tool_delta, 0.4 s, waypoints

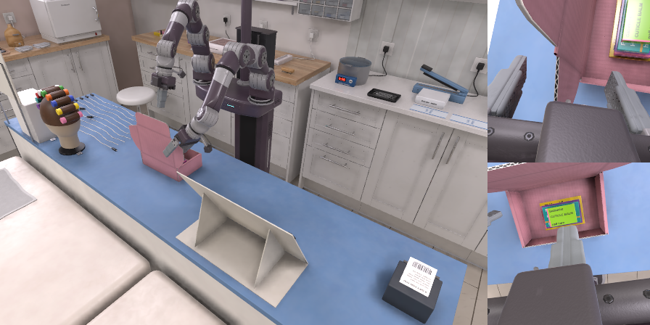R -338 568 1247, -18 96 -23, -82 -1 58, 0. L -262 697 1091, -62 77 15, 55 29 78, 89. Base. Camera 860, 1 57 82, 100 -2 0

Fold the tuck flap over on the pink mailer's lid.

R513488505501500500500 L517500514500507500500 B500500500
